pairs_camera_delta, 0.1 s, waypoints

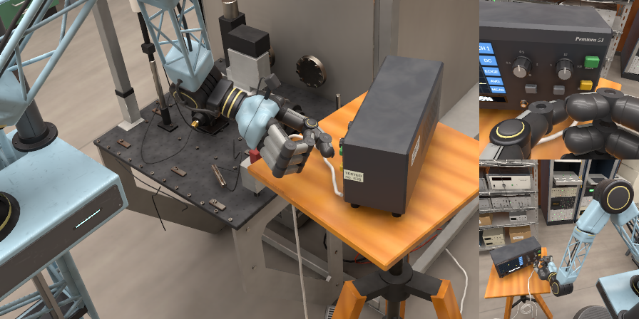R 158 -19 1183, 88 46 -13, -42 62 -66, 0, tips 0 0 176, 30 14 132, 0 15 132, -30 14 132. Camera 854, -12 -76 -64

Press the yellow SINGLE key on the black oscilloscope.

position x=-10 y=+13 z=-19 rotation rx=-0.1 ry=+0.1 rz=+0.2 thumb thumb_x=+0 thumb_y=+0 thumb_z=-1 index index_x=+0 index_y=+0 index_z=+0 middle middle_x=+0 middle_y=+0 middle_z=+0 ring ring_x=+0 ring_y=+0 ring_z=+0
